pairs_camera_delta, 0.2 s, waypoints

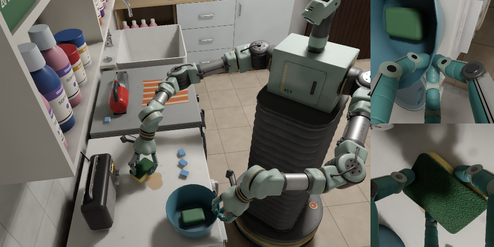R -184 188 1184, -22 90 37, 59 -18 79, 57, tips 0 -33 147, 34 18 147, -34 18 147. L 119 307 993, -39 59 71, 69 -32 65, 1, tips 0 7 147, 9 -6 147, -7 -3 146. Camera 976, -5 -75 -66

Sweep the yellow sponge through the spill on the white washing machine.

R: position x=+0 y=+0 z=+0 grip=-15 index index_x=-4 index_y=-1 index_z=-1 middle middle_x=+5 middle_y=-1 middle_z=-1 | L: position x=+0 y=+0 z=+0 rotation rx=+0.0 ry=-0.1 rz=+0.1 grip=-1 thumb thumb_x=+0 thumb_y=-7 thumb_z=-4 index index_x=-13 index_y=+9 index_z=-8 middle middle_x=+10 middle_y=+4 middle_z=-5
